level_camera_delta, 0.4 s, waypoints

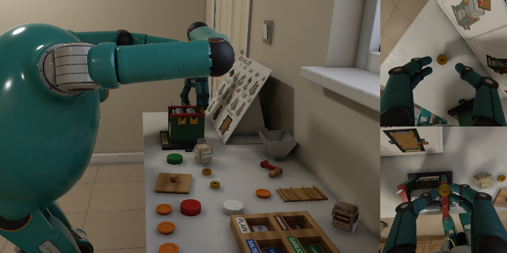R 42 316 1191, 6 100 -2, 12 -3 -99, 21, tips 0 -19 144, 12 19 146, -12 19 146. L 22 412 1516, 0 100 0, 79 0 -62, 45, tips 0 32 145, 12 -31 147, -12 -30 147. Base. Camera 1284, 1 32 95, 100 -2 0

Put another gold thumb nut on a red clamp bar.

R506494448500510502524t500488501i500511501m500511500 L500501500500500500500t500500500i500500500m500500500 B500500500
